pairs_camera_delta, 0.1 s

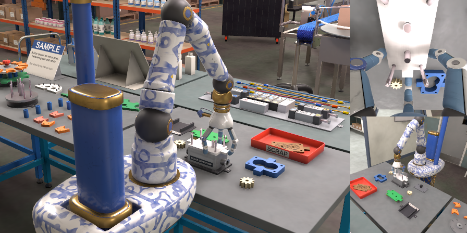R 163 117 1652, -1 93 36, 92 -13 37, 85, tips 0 -57 146, 45 25 147, -38 21 146. Base. Camera 784, 1 -93 -36

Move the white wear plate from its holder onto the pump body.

position x=+0 y=+0 z=+0 grip=+7 thumb thumb_x=+0 thumb_y=-5 thumb_z=+0 index index_x=+5 index_y=+3 index_z=+0 middle middle_x=-7 middle_y=+4 middle_z=+0 | base forward=+0 left=+0 turn_left=+0.0
